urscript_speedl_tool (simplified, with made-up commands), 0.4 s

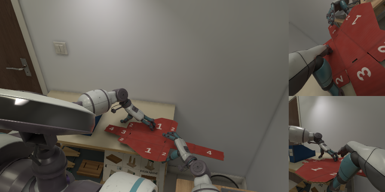R 109 1025 835, -66 61 44, 11 -51 86, 119, tips 21 -14 152, 30 130 154, 6 130 154. L -51 1093 1064, -1 100 7, -96 -3 29, 119, tips 21 44 131, 29 -160 130, 6 -161 130. Base. Camera 1913, 0 62 78, 100 0 0

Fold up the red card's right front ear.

right: speedl(in_tool([0.077, 0.180, -0.101, 0.00, 0.00, 0.00]), a=5)
right: rq_move(0)
right: set_thumb([0.002, -0.001, 0.000])
right: set_index([0.000, 0.000, 0.000])
right: set_middle([0.000, 0.000, 0.000])
left: speedl(in_tool([0.000, 0.000, 0.000, 0.00, 0.00, 0.00]), a=5)
left: rq_move(0)
left: set_thumb([0.000, 0.000, 0.000])
left: set_index([0.000, 0.000, 0.000])
left: set_middle([0.001, 0.002, 0.003])
set_base([0.000, 0.000, 0.000])
